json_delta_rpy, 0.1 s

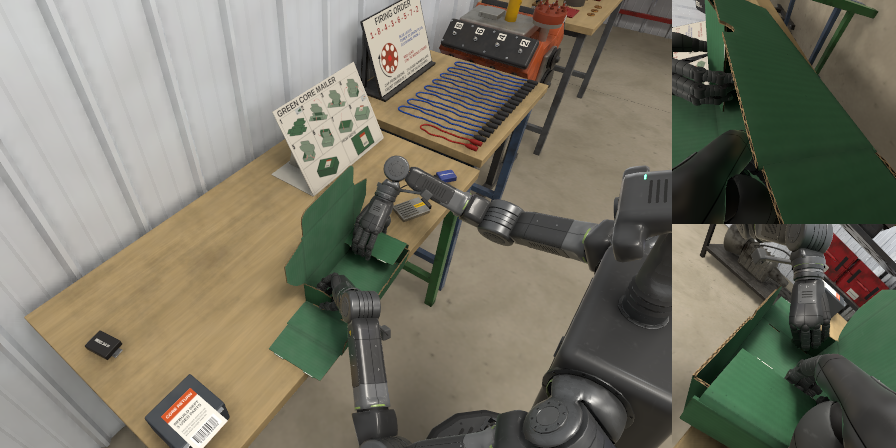R 587 -124 861, 0 10 -99, -8 99 10, 70, tips 15 5 125, 21 92 125, 4 88 126, -13 94 121, -27 89 109. L 593 87 823, 62 27 -74, -30 95 10, 0, tips 14 -38 124, 21 -49 125, 5 -50 124, -13 -49 121, -26 -48 109. Base. Camera 152 605 1796, 43 -56 -71, -79 -61 0

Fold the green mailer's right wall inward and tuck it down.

{"right": {"grip": 0.54, "thumb": {"thumb_x": 0.5, "thumb_y": 6.8, "thumb_z": -1.0}, "index": {"index_x": 0.0, "index_y": -3.5, "index_z": -0.4}, "middle": {"middle_x": 0.0, "middle_y": -2.0, "middle_z": -0.5}}}
